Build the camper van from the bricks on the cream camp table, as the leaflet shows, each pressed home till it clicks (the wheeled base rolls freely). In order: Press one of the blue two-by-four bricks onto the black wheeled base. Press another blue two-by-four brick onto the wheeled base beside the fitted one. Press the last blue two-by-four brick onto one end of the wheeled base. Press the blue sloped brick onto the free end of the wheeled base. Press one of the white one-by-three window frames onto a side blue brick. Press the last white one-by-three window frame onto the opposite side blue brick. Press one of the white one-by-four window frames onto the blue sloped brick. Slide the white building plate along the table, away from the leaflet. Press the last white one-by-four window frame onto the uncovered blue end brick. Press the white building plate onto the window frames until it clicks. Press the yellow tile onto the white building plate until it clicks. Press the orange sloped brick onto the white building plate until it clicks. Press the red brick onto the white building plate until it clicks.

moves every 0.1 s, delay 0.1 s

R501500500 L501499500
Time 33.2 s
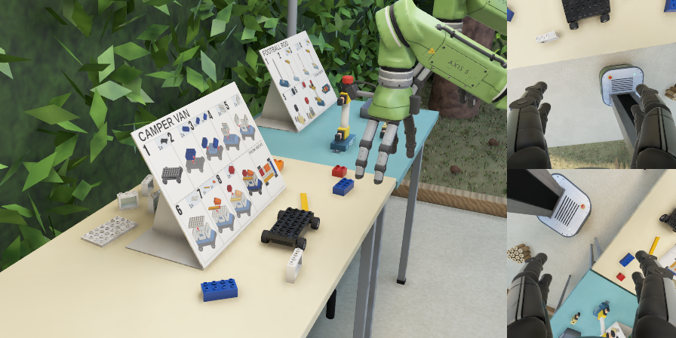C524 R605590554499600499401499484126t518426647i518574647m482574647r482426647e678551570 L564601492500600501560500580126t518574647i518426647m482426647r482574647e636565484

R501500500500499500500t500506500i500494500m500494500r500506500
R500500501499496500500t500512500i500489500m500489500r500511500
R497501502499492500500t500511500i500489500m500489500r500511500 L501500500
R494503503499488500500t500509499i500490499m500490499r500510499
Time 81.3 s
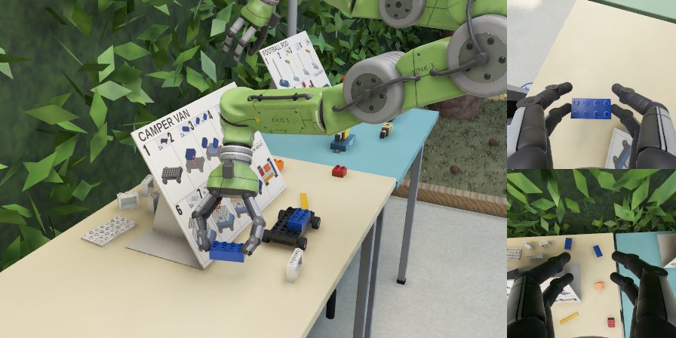C524 R493573609456587523546500589060t518462646i518538646m482538646r482462647e582535550 L490630467489582444402500519057t518537646i518464646m482462647r482538647e551554454

L511491518500519499500
L511492519500519500500r500494499
L511493519500519500500m500506499
L512495518500518500500
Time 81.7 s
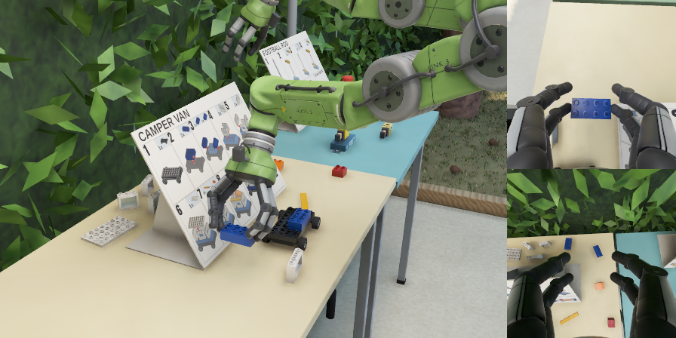C524 R493573609456587523546500589060t518462646i518538646m482538646r482462647e582535550 L494626475473582449412500547057t518537646i518464646m482462647r482538647e558553451

L512496519500518500500
L512497519500519500500
L512498519500519500500m500507499
L511498519500519500500r500493499
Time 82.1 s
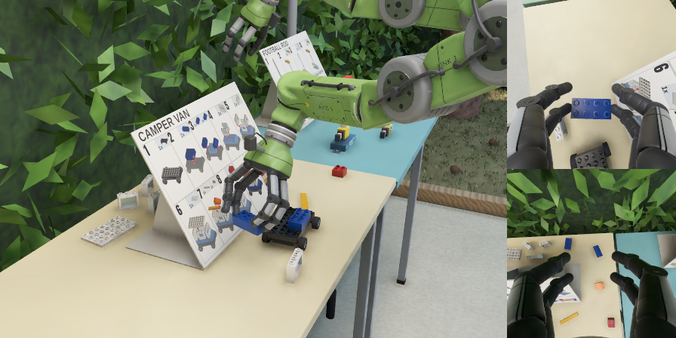C524 R493573609456587523546500589060t518462646i518538646m482538646r482462647e582535550 L499625484460582459429500570057t518537646i518464646m482462647r482538647e563552447

L511498520500519499500
L512499519501519499500
Re499499501 L512500519501519500500e506507490
L511500519500519500500
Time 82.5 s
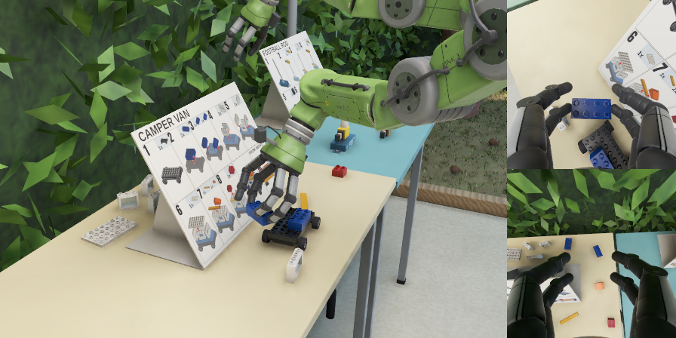C524 R493573609456587523546500589060t518462646i518538646m482538646r482462647e582535550 L504624494450582472452500588058t518537646i518464646m482462647r482538646e566552444

L511500519500519500500
L511500519501519500500m500507499r500492499
L511501518500519499500m500508499r500492500
L511501519500519499500
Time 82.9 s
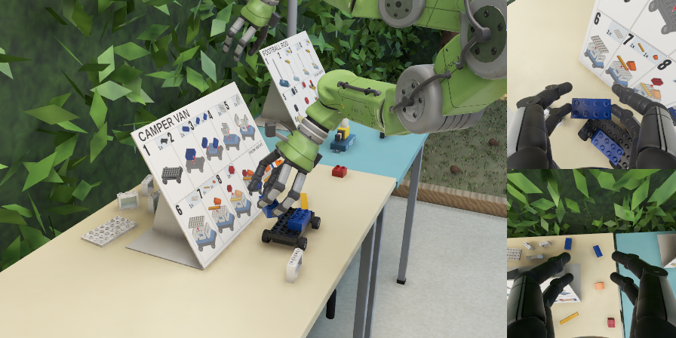C524 R493573609456587523546500589060t518462646i518538646m482538646r482462647e582535550 L508625503444582487478500598058t518537646i518464646m482462647r482538646e568554440

L511502519501519500500
L511503519501519500500r500491499
L511504519500520500500
L510505518500519500500
